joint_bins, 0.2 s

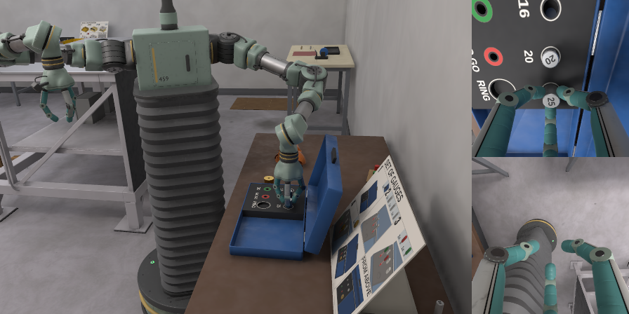R joints 121 75 -102 128 -115 124 -24, 338 -360 367, -1 0 -100, -82 -57 0, 39, tips 0 -28 146, 24 14 147, -24 14 147. L joints 70 48 -96 87 -127 82 117, 504 312 55, 0 0 -100, -14 99 0, 19, tips 0 19 146, 15 -8 146, -15 -8 146. Torso joints 467. Base. Camera 1623 -62 735, -90 16 -40, 20 98 -4

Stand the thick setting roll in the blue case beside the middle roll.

127 128 129 128 128 128 138 58 128 131 127 123 125 126 133 125 126 128 128 128 128 128 128 128 9 128 134 131 135 124 132 120 122 133 128 128 128 128
